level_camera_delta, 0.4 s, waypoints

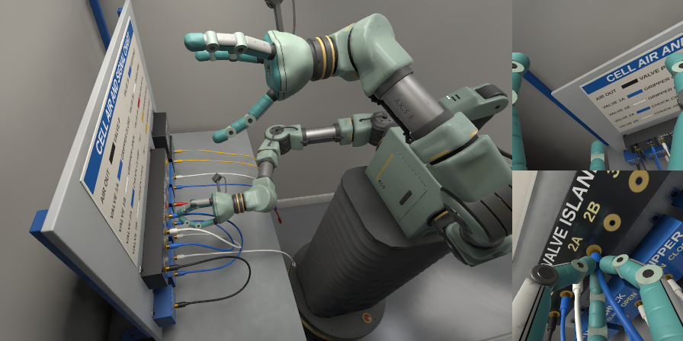R -161 671 421, -97 13 -20, 12 99 3, 6, tips 0 -11 147, 10 6 147, -10 6 147. L -54 196 347, -96 17 -21, -21 0 98, 142, tips 0 82 147, 71 -41 147, -71 -41 147. Base. Camera 1732, 6 74 67, 100 -8 0

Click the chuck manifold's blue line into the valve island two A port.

R500499500501500498532t500534475i461478461m539478460 L500500499500500499500 B501500500
